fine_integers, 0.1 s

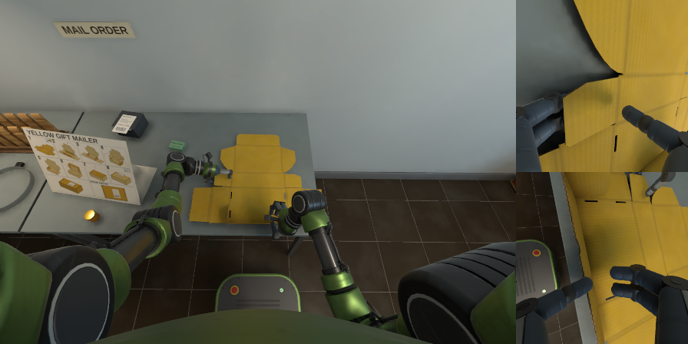R 373 -55 98, 40 37 -84, 92 -14 38, 21, tips 0 -20 129, 12 18 130, -12 18 130. L 583 151 21, 12 -47 -87, -6 -88 47, 48, tips 0 33 130, 12 -32 130, -12 -32 130. Base. Head 0 60. Camera 99 0 924, 50 0 -87, 0 -100 0
37274,-5456,9835,21940,20570,8927,2083,0,-1984,12909,1151,1798,13049,-1152,1821,12993,58250,15071,2060,26456,-411,1823,4772,0,3298,12963,1152,-3195,13033,-1151,-3173,13027,0,0,0,-17,10476

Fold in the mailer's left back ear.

40851,-5069,10514,23992,17462,6393,2021,0,-1960,12935,1152,1786,13088,-1152,1782,13056,58288,15069,2036,26461,-410,1820,4783,0,3317,12965,1151,-3159,13071,-1151,-3195,13028,-3,-4,-1,-23,10475
